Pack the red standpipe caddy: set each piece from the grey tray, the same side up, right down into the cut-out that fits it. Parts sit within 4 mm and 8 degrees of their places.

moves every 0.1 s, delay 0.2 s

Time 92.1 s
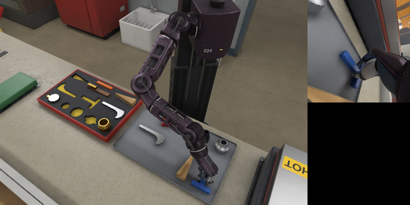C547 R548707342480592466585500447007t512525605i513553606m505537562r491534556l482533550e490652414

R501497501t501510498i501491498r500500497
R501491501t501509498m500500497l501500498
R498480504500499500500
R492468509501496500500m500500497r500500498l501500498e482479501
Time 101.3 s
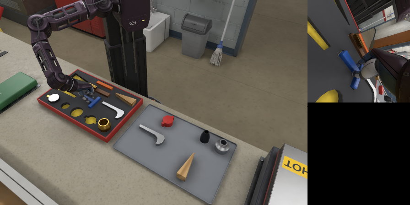C547 R420701444532592479553501585006t514525606i513551606m505537556r492535550l482534545e372625482

R503487500t500496500i500504500
R515482496t500491499i500509499m500500501r500500501l500500501
R525482491500500499500t500490499i500510499m500500502r500498503
R528488489t499494499
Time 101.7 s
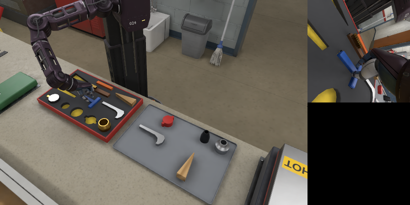C547 R421699444532592479553501585009t514523606i513553606m505537556r492535550l482534545e372625483

R523496491m500500505r500498503l500500501
R514499495r500500502l500500501
Rt500501500r500500502l500500501
Rl500500501
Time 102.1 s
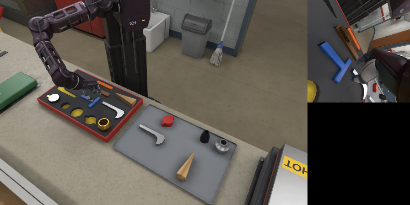C547 R430694440533592479553500585022t513515605i513563605m505537559r492533553l482534546e375627479

Rr500500501l500500501
Rr500501501l500499503
B502501500
B509505500
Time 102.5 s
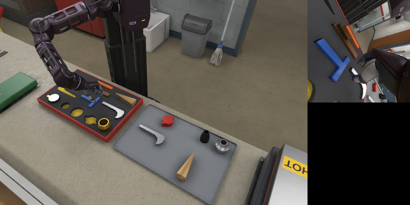C547 R431694439533592479553500585022t513516605i513563605m505537562r492533554l482534548e375628479

B520511500
B531517500
B539522501
B546526501
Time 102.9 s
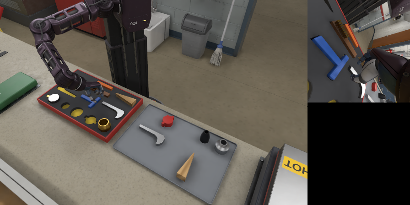C547 R434694438533592479553500585022t513516605i513563605m505537562r492534555l482533550e379628476

B552529501
B556531500
B557531500
B558532501
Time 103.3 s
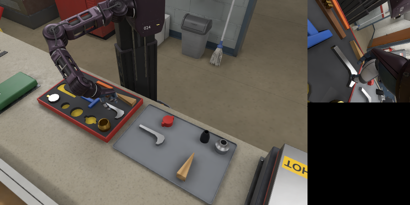C547 R454694425533592479553500585022t513516605i513563605m505537562r492534555l482533550e398628464

B555530501
B551528501
B544524500
B536520500
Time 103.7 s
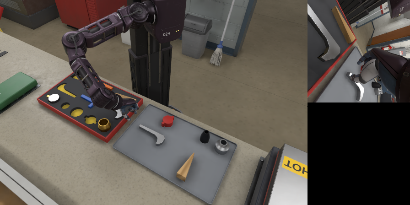C547 R475694411533592479552500585022t513516605i513563605m505537562r492534555l482533550e421628449

B527515500
B517510500
B507504500
hold
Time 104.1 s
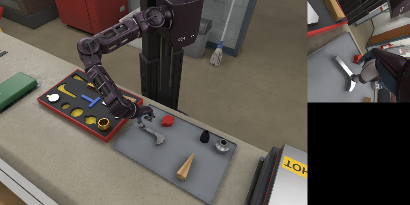C547 R494694399533592479552500585022t513516605i513563605m505537562r492534555l482533550e437628439

hold
R508501499 B500500500
R516504497
R515513497500501500500
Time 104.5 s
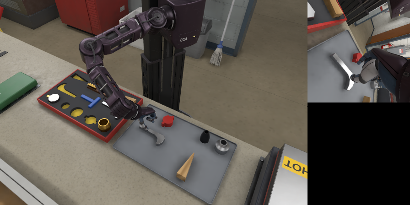C547 R495694399533592479552500585022t513516605i513563605m505537562r492534555l482533550e439628438

R509521498
R503519500
R501512501
hold
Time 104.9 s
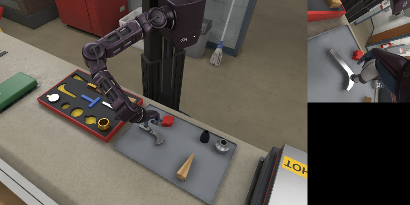C547 R500698398533592479553500585022t513516605i513563605m505537562r492534555l482533550e442631435

hold
hold
hold
hold
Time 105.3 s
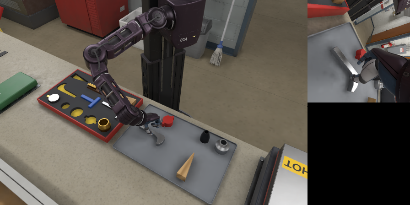C547 R500702398533592479553500585022t513516605i513563605m505537562r492534555l482533550e442633435

R502505500t500505500i500496500
R502511500500499500500
R502512501t500505500
R501509501t499505500i499496500
hold
R501501501t500504500i500496500
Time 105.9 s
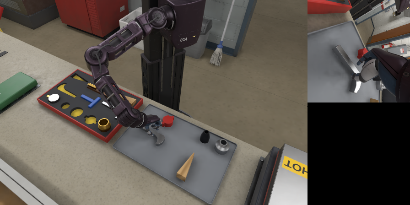C547 R500705398533592479552500585016t513520605i513560605m505537562r492534555l482533550e444635434

Rt500504500i500496500
Rt500505500i500496500
Rt500500499i500496500
Ri500496500
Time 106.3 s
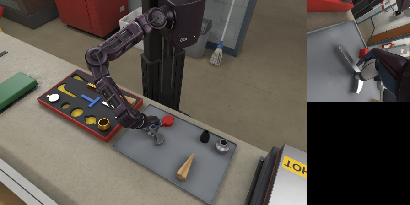C547 R500707398533592479552500585009t512524605i513556605m505537562r492534555l482533550e444635434

Rt500501499i500499500
Rt501507499i501496499r500500499l501500499
Rt501509499i501495498m500500497r500500497l501500498
Rt501507499
Rl500500498
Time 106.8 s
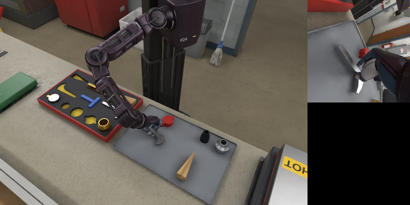C547 R500707398533592479552500585007t512525604i513553605m505537562r492534555l482533550e444635434

Rm500500497r500500498l500500498
Rr500500498
Rm500500497l500500498
R501499501
R501494501r499501499l500501499
R501485501
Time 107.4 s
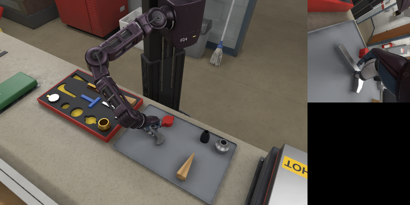C547 R500707398533592479552500585006t513527605i513553605m505537557r492534551l482533546e444635434

R501469500
R500458501
R500461501
R500471501
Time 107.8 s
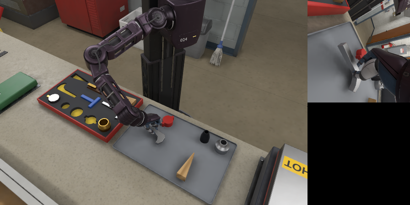C547 R500701397533592479552500585006t513527605i513553605m505537556r491535550l482534545e442633435

R501485500
hold
R501499501
hold
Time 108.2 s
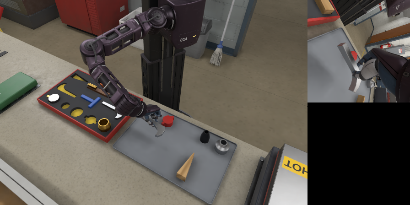C547 R500689398533592479552500585006t513527605i513553605m505537556r491535550l482534545e440628437

hold
hold
Rt499507498r500500499
B501502495
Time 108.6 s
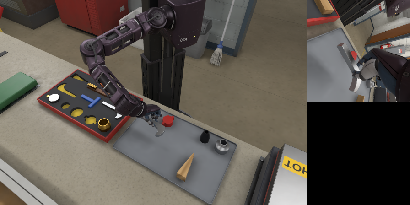C547 R500688398533592479552500585006t513527605i513553605m505537556r491535550l482534545e440628437

B502504487
B504506477
B505508468
B506510460
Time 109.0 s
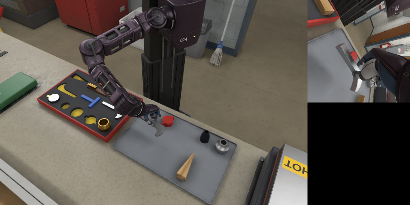C547 R499689398533592479554500584005t512527604i513553605m505537556r491535549l482534545e439628438

B507512452
B509514444
B510516437
B511517431
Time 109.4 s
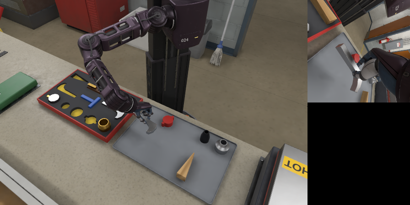C547 R492689401531592476562500579005t512527604i513553605m505537556r491535549l482534545e435628448

B511518427
B512519423
B513520420
B514520419
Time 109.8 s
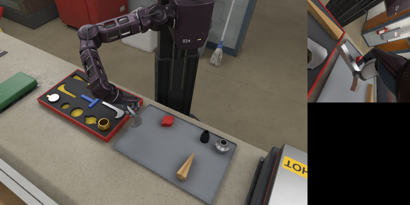C547 R476689411525592470578500563005t512527604i513553605m505537556r491535549l482534545e431628468

B514520418
B513520418
B512520420
B512519423
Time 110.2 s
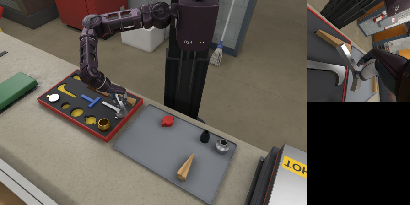C547 R461688425517592464591500542005t512527604i513553605m505537556r491535549l482534545e432628491

B512518427
B511517432
B510516437
B509514443
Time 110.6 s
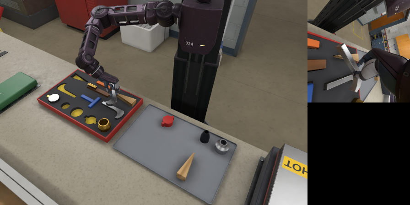C547 R451688442508592461598500520005t512527604i513553605m505537556r491535549l482534545e438628513

B508512451
B506510459
B504508468
B503506478
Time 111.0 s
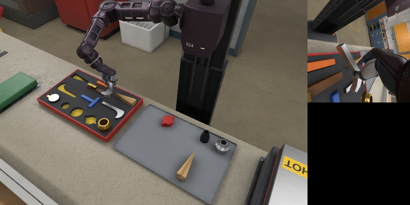C547 R446688456501592461600500503005t512527604i513553605m505537556r491535549l482534545e445628528

B502503487
hold
hold
Rt501506498
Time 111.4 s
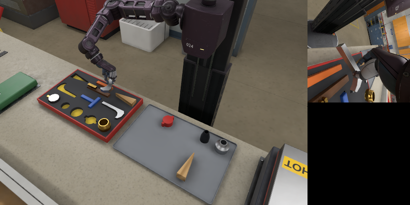C547 R444688462498592461600500496005t512527604i513553605m505537556r491535549l482534545e449628534

hold
hold
hold
hold
